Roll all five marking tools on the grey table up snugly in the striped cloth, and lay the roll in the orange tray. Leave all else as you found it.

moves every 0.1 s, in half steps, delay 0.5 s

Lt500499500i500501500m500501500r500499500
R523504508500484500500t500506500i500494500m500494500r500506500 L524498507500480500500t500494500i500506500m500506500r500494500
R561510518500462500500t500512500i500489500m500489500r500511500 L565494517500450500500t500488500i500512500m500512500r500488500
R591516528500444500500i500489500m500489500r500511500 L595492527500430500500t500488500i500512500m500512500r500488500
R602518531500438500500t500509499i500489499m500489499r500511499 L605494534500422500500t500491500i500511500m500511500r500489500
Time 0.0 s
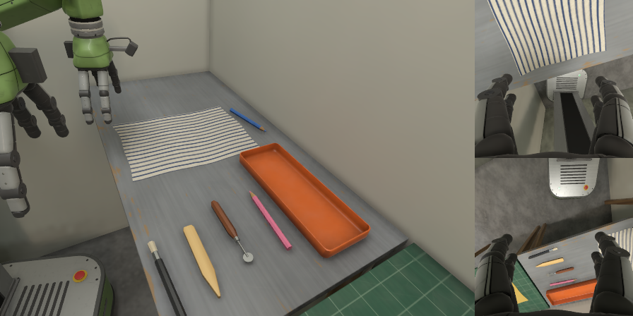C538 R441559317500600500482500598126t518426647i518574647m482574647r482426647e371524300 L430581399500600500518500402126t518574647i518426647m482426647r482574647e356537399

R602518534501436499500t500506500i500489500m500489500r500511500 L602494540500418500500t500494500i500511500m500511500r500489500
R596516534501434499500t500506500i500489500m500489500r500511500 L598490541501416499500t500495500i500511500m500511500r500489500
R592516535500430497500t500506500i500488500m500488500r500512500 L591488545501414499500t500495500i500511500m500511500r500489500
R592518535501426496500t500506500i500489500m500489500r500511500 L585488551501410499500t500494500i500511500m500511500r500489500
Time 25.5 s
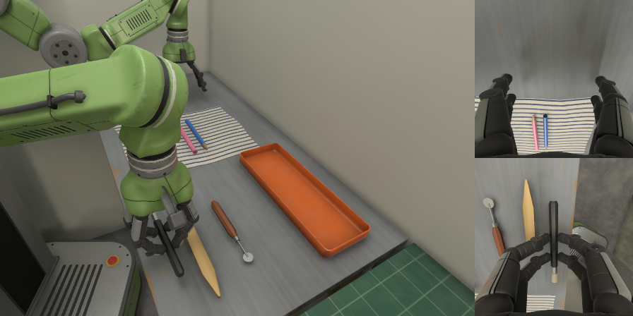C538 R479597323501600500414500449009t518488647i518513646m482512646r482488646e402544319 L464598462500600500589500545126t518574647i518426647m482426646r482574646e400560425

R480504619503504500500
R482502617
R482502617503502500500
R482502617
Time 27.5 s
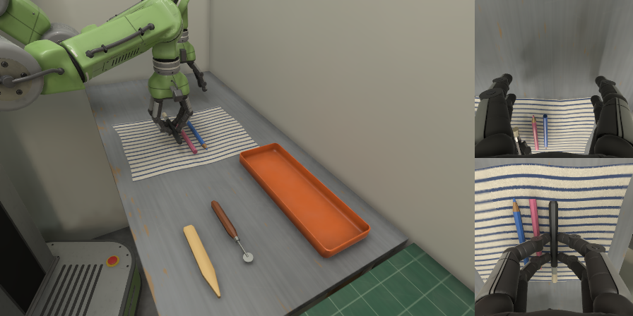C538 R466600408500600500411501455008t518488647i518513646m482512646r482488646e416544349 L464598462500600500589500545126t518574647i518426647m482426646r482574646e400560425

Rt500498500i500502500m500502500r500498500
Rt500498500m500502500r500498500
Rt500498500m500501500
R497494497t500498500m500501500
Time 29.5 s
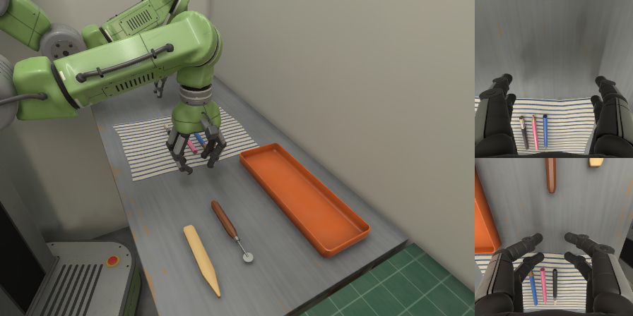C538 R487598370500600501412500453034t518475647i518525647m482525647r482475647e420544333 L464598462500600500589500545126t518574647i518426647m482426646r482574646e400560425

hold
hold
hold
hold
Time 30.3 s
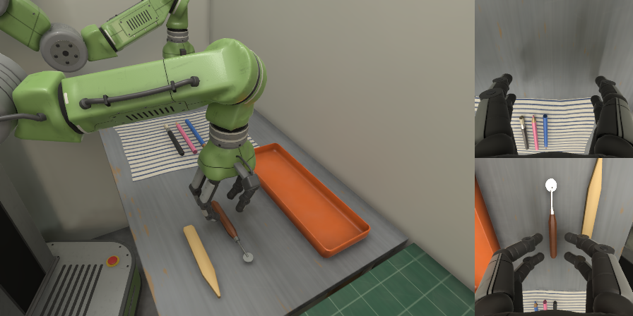C538 R502599341500600500412500452034t518475647i518525647m482525647r482475647e427543325 L464598462500600500589500545126t518574647i518426647m482426646r482574646e400560425

R497548500t500504499i500494499m500494499r500506499
R497552500t500503500i500497500m500497500r500502500
R500534500t500505500i500494500m500494500r500505500
R499518499t500504500i500495500m500495500r500504500
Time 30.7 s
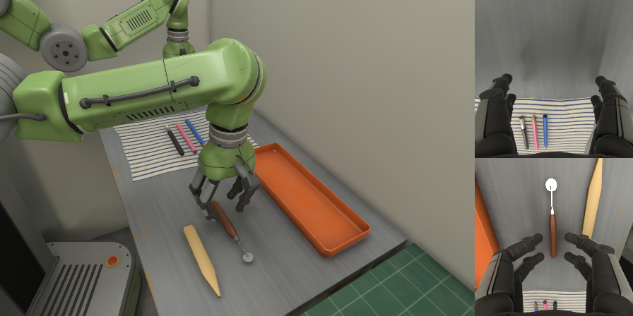C538 R502599341500600500412500452034t518475647i518525647m482525647r482475647e427543325 L464598462500600500589500545126t518574647i518426647m482426646r482574646e400560425

Rt500505500i500495500m500495500r500505500
Rt500505500i500495500m500495500r500505500
Rt500505500i500495500m500495500r500505500
Rt500505500i500495500m500495500r500505500
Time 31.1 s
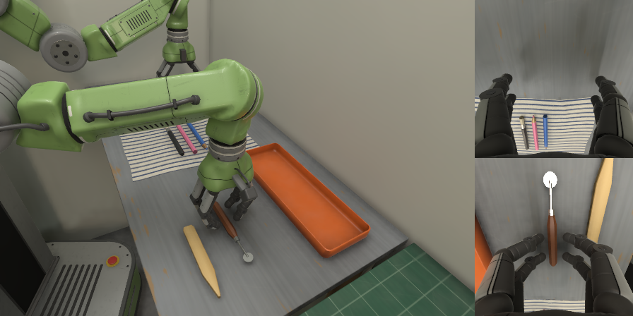C538 R502607341500600500412500452027t518478646i518521647m482521646r482479646e427546325 L464598462500600500589500545126t518574647i518426647m482426646r482574646e400560425

Rt500501500i500499500m500495500r500505500
Rt500503499i500495498m500495498r500504498
Rt500506497i500489496m500490496r500509496
Rt500510496i500485494m500485494r500513494
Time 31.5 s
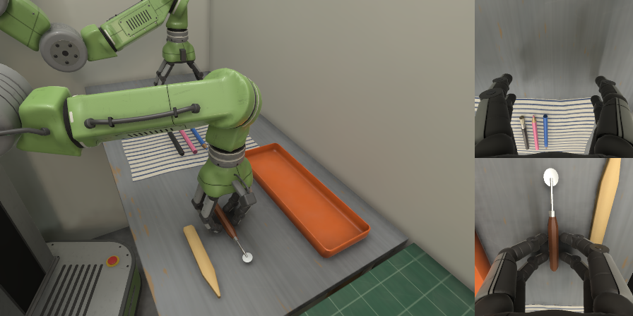C538 R502609341500600500412500452018t518484647i518517647m482517647r482483647e427547325 L464598462500600500589500545126t518574647i518426647m482426646r482574646e400560425

R499500499t500509496m500487495
R499488499m500487495e500490500
R497470500i500487495e500484500
R496446507
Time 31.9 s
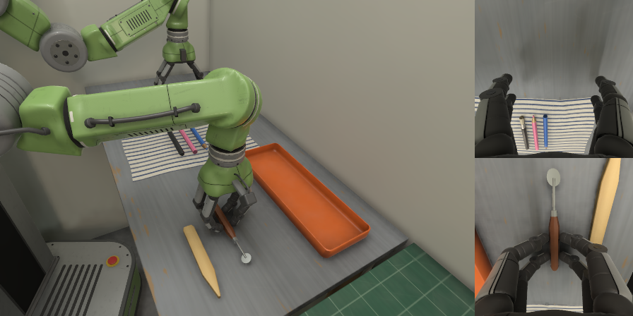C538 R502609341500600500412500452014t518486647i518516647m482516647r482486647e427547325 L464598462500600500589500545126t518574647i518426647m482426646r482574646e400560425

R493438521
R487452558
R480478593
R476496615
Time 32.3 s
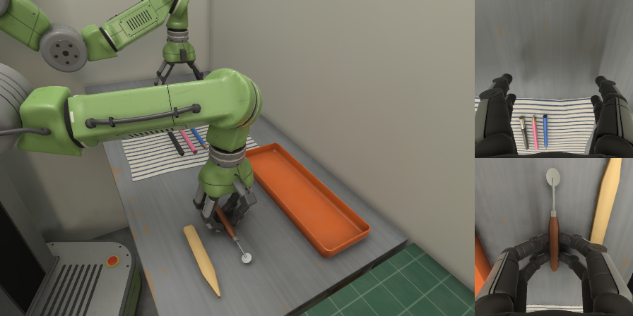C538 R502608341500600500412500452012t518487646i518515646m482514646r482486646e427546325 L464598462500600500589500545126t518574647i518426647m482426646r482574646e400560425

R476502617500502500500
R475504616
R475504613
R475504613
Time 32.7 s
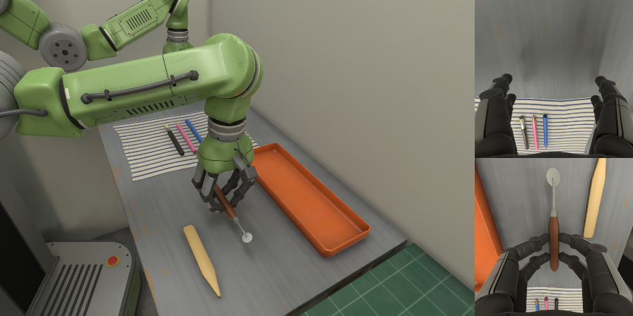C538 R501598346500600500412500452012t518487646i518515646m482514646r482486646e427542327 L464598462500600500589500545126t518574647i518426647m482426646r482574646e400559425

R475504613
R475502613503502500500
R475502613
R476502615
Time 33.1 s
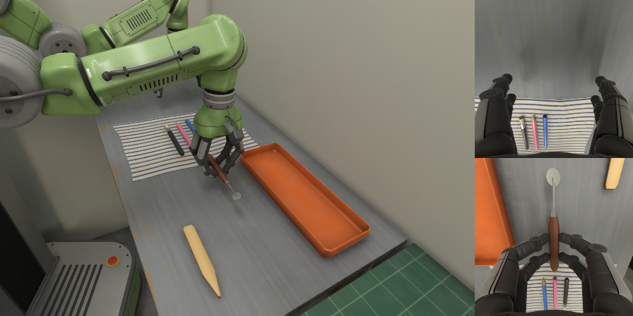C538 R497598371500600499412500453012t518487646i518515646m482514646r482486646e428542337 L464598462500600500589500545126t518574647i518426647m482426646r482574646e400559425

R476502615
R475502613
R476502606501502499500
R484500566
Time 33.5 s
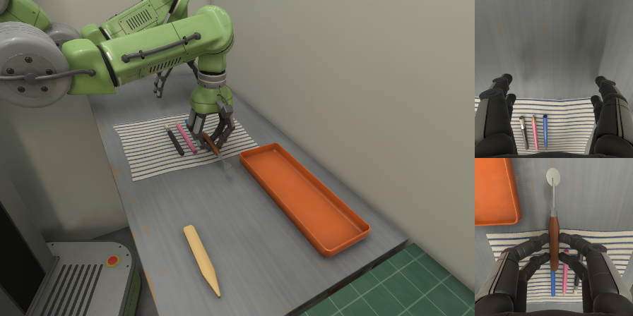C538 R493599391500600499412499453012t518487646i518515646m482514646r482486646e431540348 L464598462500600500589500545126t518574647i518426647m482426646r482574646e400559425

R493498524
hold
R500498494
R501498496503500500500
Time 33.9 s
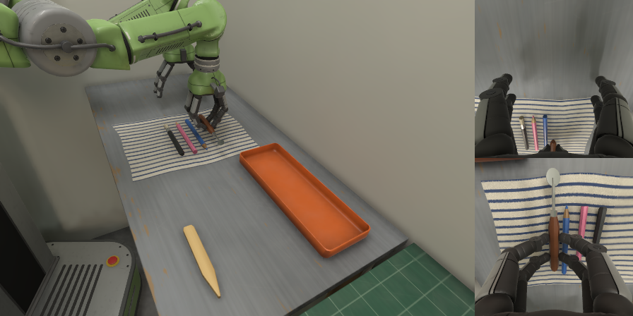C538 R488600419500600499411499454012t518487646i518515646m482514646r482486646e434534363 L464598462500600500589500545126t518574647i518426647m482426646r482574646e400559425

hold
hold
R499520499
R499538499t500506497i500490496m500490496r500509496
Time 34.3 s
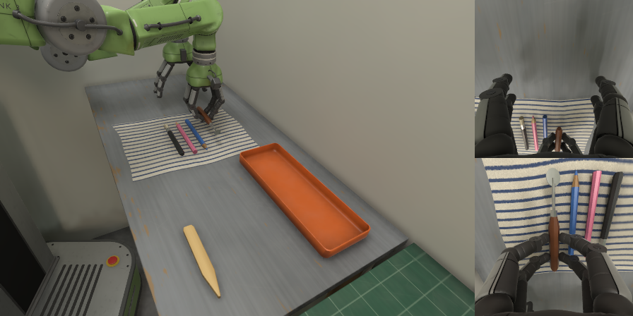C538 R486600428500600499411500455012t518487646i518515646m482514646r482486646e435530370 L464598462500600500589500545126t518574647i518426647m482426646r482574646e400559425

R499540496t500502499i500497499m500497499r500503499
R500526497t500499500i500501500m500501500r500499500
Rt500499500r500499500
R499502499t500498500i500502500m500502500r500498500
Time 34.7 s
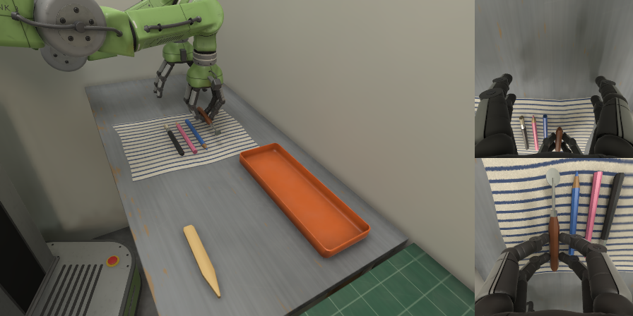C538 R486601428500600500411500455012t518487646i518515646m482514646r482486646e435530369 L464598462500600500589500545126t518574647i518426647m482426646r482574646e400559425

Rt500498500i500502500m500502500r500498500
Rt500497500i500503500m500503500r500497500
R497498497t500497500i500502500
R497494497r500498500
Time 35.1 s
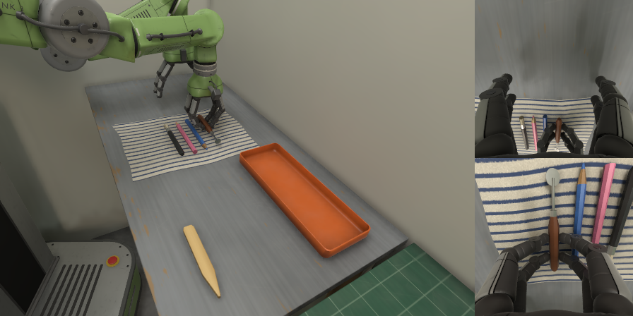C538 R486608428500600500411500455014t518486646i518515646m482515647r482485646e436531370 L464598462500600500589500545126t518574647i518426647m482426646r482574646e400559425

R497470497
R499444493t500497500i500503500m500503500r500497500 L500498492
R501442462t500492500i500508500m500508500r500492500 L510498456
R504456425 L521498417
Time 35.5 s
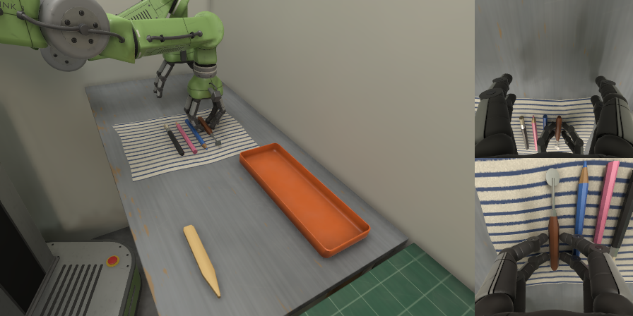C538 R486608428500600500411500455019t518483646i518518647m482517647r482483646e436531370 L464598462500600500589500545126t518574647i518426647m482426646r482574646e400559425

R506480390 L528498395
R507494371 L530498391
R507504363 L530498394
R510504363497500500500 L530498394
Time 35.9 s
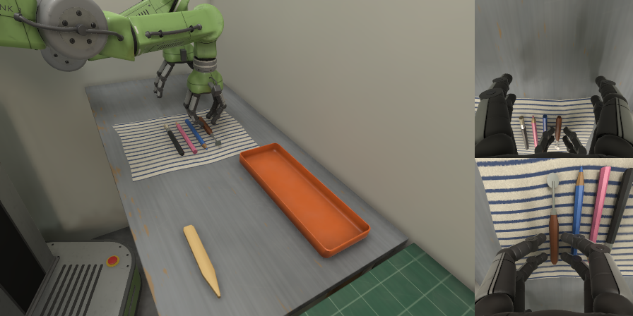C538 R486603427500600501411500455023t518481646i518519647m482519647r482481646e435531369 L464598461500600500589500545126t518574647i518426647m482426646r482574646e400559425

R510504363 L528498395
R508504361 L527498402
R508504361 L516498436
R508506361
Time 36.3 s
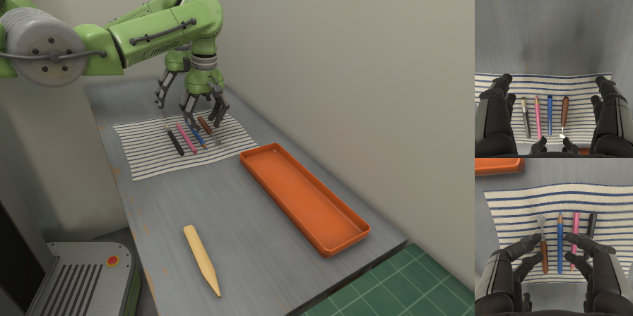C538 R487597408500600501411501455037t518473646i518527647m482527647r482474647e430539355 L469598443500600500589500545126t518574647i518426647m482426646r482574646e399560421

R510504363
R508504364
R510504363
R508506361
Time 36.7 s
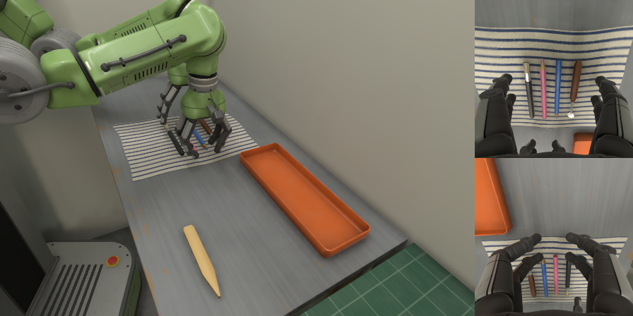C538 R489598380501600501411501455038t518473646i518527647m482527647r482473647e424544339 L475598421500600501589500545126t518574647i518426647m482426646r482574646e403561417

R508504361
R507504371497502500500
R504502417
hold
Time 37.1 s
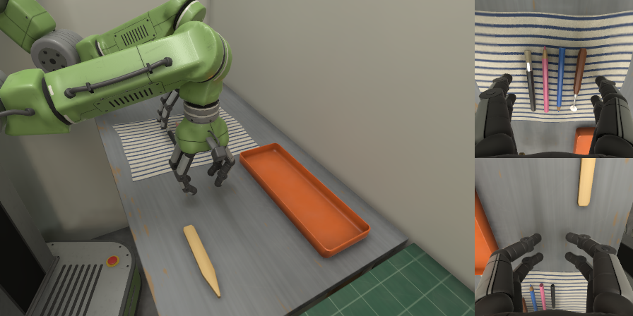C538 R491598352501600501411501455038t518473646i518527647m482527647r482473647e418546327 L476598418500600500589500545126t518574647i518426647m482426646r482574646e403561417

R499500496
R499500501
hold
hold
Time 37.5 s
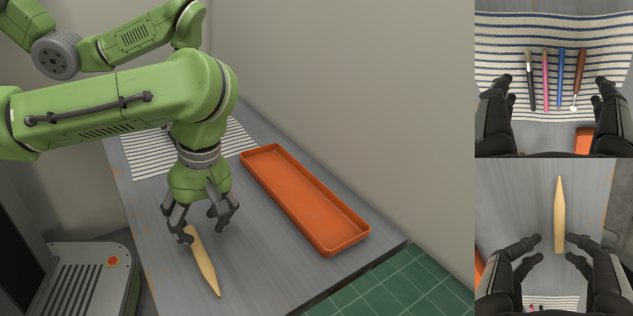C538 R493599325501600501411501455038t518473646i518527647m482527647r482473647e416546320 L476598418500600500589500545126t518574647i518426647m482426646r482574646e403561417

R497524497500498500500t500501500i500498500m500498500r500502500 L499516499
R499548496t500505499i500492498m500492498r500507498 L500534500
R499552496500498500500t500505500i500495500m500495500r500505500 L500540500e493512499
R499536499i500495500m500495500r500504500 L500532500
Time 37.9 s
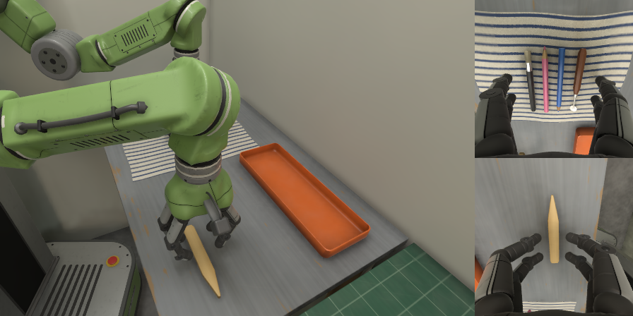C538 R493599321500600500410500455038t518473646i518527647m482527647r482473647e416546319 L476598418500600500589500545126t518574647i518426647m482426646r482574646e403561417

R497518500t500503501i500497501m500497501r500503501 L497526500
Rt500504500i500496500m500496500r500504500 L497520500t500497500i500503500m500503500r500497500
Rt500505500i500495500m500495500r500504500 L497512500t500492500i500509500m500509500r500491500
Rt500505500i500495500m500495500r500505500 L500506500t500488500i500512500m500512500r500488500
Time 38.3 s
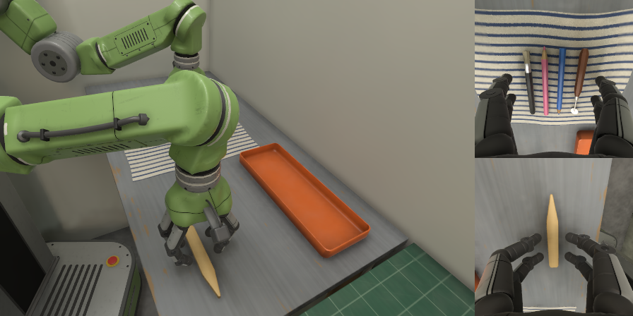C538 R493604320500600500411500455035t518474646i518525646m482525647r482475646e416548319 L476601418500600500589500545126t518574647i518426647m482426646r482574646e403563417

Rt500505500i500495500m500495500 L500502500t500489500i500510500m500512500r500488500
Rt500501500i500499500m500499500r500500501 Lt500492500i500510499m500511500r500488500
Rt500504498i500494498m500494498r500505498 Lt500494500i500510500m500512500r500488500
Rt500506497i500490496m500491496r500508496 Lt500495500i500510500m500512500r500488500
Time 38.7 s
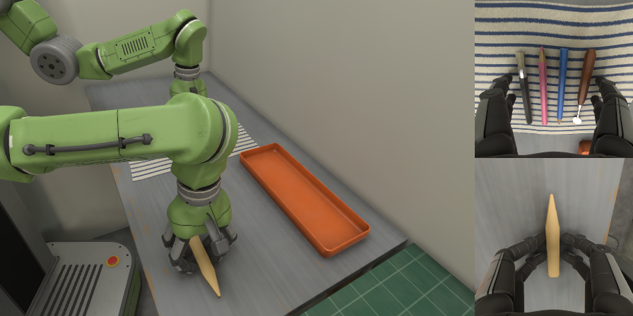C538 R493609320500600500411500454024t518480647i518520647m482520647r482480646e416550318 L476607418500600500589500545126t518573647i518426647m482426646r482573646e402564417

Rm500491497r500508497 Lt500495500i500511500m500512500r500488500
Rt500505498i500492497 Lt500493500i500511500m500512500r500488500
Lt500492500i500511500m500512500r500489500
R497498500m500493498 Lt500491500i500511500m500505500r500495500
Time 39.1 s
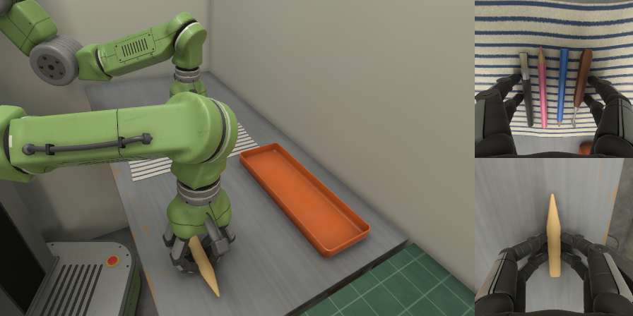C538 R493609320500600500411500454019t518483647i518518647m482518647r482483647e416550318 L476608418500600500589500545104t518560647i518440647m482441647r482559647e401565417

R497484500 Lt500491500i500504500m500505500r500495500
R499466504 Lt500491500i500505500
R499444516 Lt500496500i500501500m500501500r500499500
R499436535 Lt500499499i500508499m500508499r500493499
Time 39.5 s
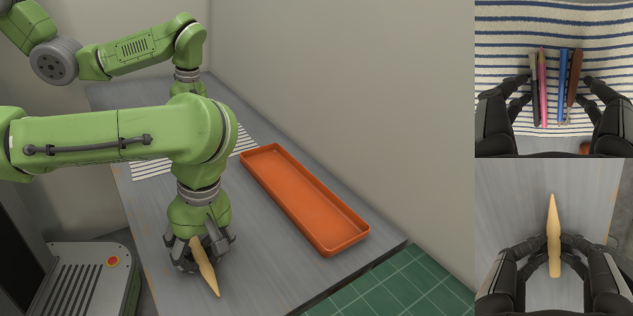C538 R493609320500600500411500454018t518483646i518517646m482517646r482483646e416550319 L476608418500600500589500545088t518555647i518451647m482453647r482547647e401565417

R499454572 Lt500498500i500501500m500501500r500499500
R499482609 Li500503500m500503500r500497500
R499500626 Lt500493499i500506499m500506499r500493499
R500502630 Lt500498500i500499500m500498500r500501500
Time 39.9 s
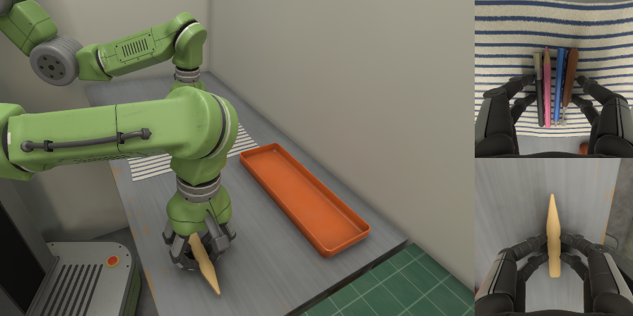C538 R493606320500600500411500454018t518483646i518517646m482517646r482483646e416549319 L476608418500600500589500545066t518542647i518461647m482462647r482538647e401565417

R500502627 Lt500499500r500502500
R500502627 Li500496500r500504500
R499502626 Lr500502500
R499502620
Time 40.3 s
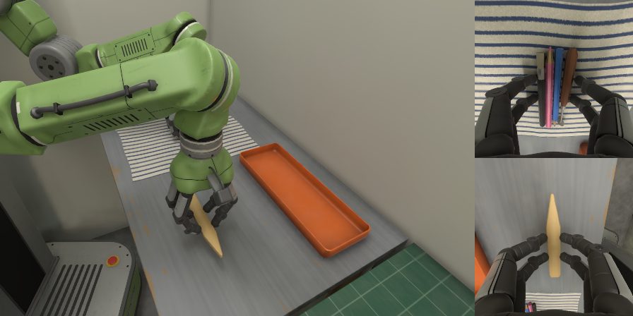C538 R493597334501600500411500454018t518483646i518517646m482517646r482483646e418546322 L476608418500600500589500545059t518539647i518464647m482465647r482536647e401565417

R499500578
hold
hold
hold
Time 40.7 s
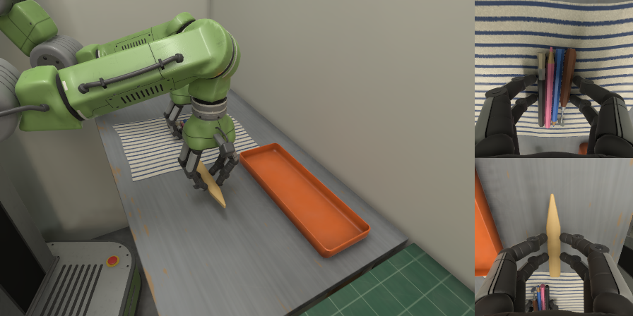C538 R494598357500600499411500454018t518483646i518517646m482517646r482483646e423545332 L476608418500600500589500545056t518537647i518465647m482464646r482536646e401565417

hold
R499500499
hold
hold
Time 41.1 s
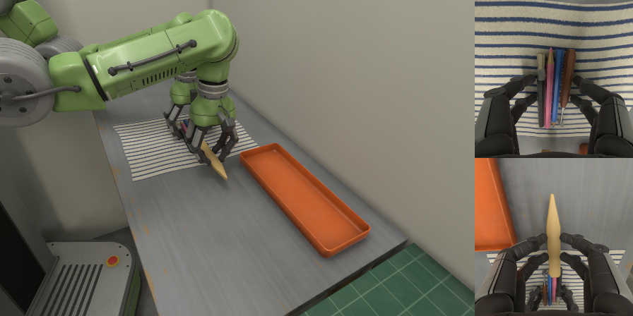C538 R494598378500600499411500454018t518483646i518517646m482517646r482483646e427544339 L476608419500600500589500545058t518537647i518463646m482463646r482537646e401565417

hold
Lt500503500i500497500m500497500r500503500
hold
hold
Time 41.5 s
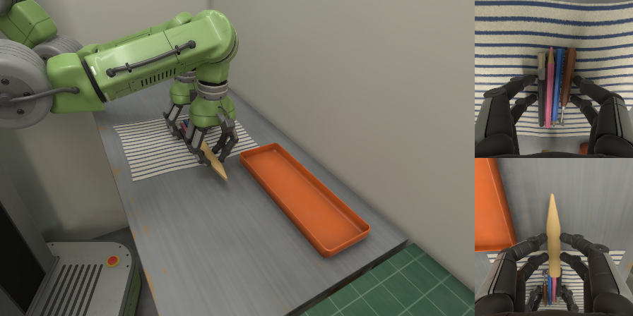C538 R494598377500600500411500454018t518483646i518517646m482517646r482483646e427544339 L476608418500600500589500545058t518537647i518463646m482463646r482537646e401565417

hold
hold
hold
L499494499
L499466499
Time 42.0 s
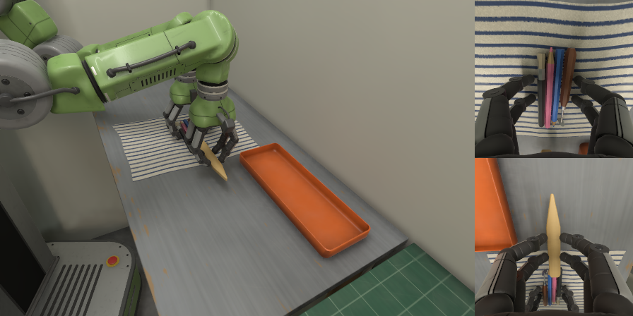C538 R494598377500600500411500454018t518483646i518517646m482517646r482483646e427544339 L476608418500600500589500545063t518540647i518461646m482461646r482539646e401565417

L501442504t500497500i500503500m500503500r500497500
L514442525t500491500i500508500m500508500r500492500
R494498506 L527464549t500498500i500502500m500502500r500498500
R477498540e500502503 L538484569t500495499i500507499m500507499r500493499e544474518
R459500578500502500500e492498531 L542498576t500498500i500502500m500502500r500498500
R446500599 L544506581t500495500i500505500m500505500r500495500
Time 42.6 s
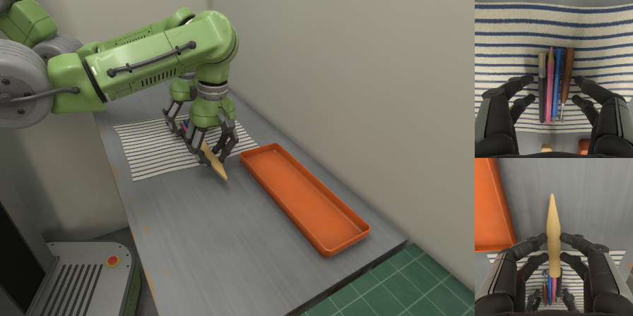C538 R494599377500600500411500454018t518483646i518517646m482517646r482483646e427544339 L476606418500600500589500545064t518540647i518460646m482460646r482540646e402564417

R443498602500502500500 L544508581t500496501i500504501m500504501r500496501
R443498602 L544504581t500496500i500504500m500504500r500496500
R448500598 L540504574i500504500m500504500r500497500
R455510582503502500500 L525502545t500493498i500509498m500509498r500491498
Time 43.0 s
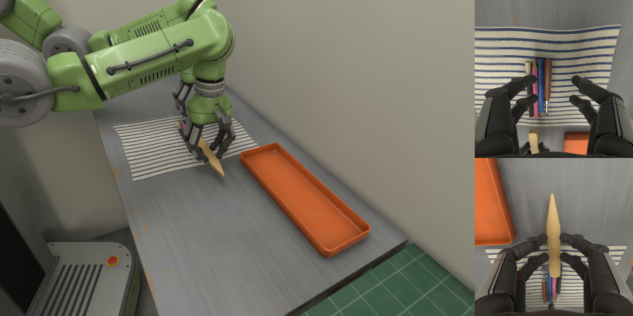C538 R491598382500600500411500454018t518483646i518517646m482517646r482483646e427544340 L483598429500600499589500545052t518534646i518466646m482466646r482534646e408559419

R463522562t500504499i500494498m500494498r500506498 Lt500498500i500502500m500502500r500498500
R479528533t500501500i500498500m500498500r500502500 Lt500501500i500499500m500499500
R492526508t500499500i500501500m500501500r500499500 Lt500503501r500503501
R499516499t500499500r500499500 L497498497
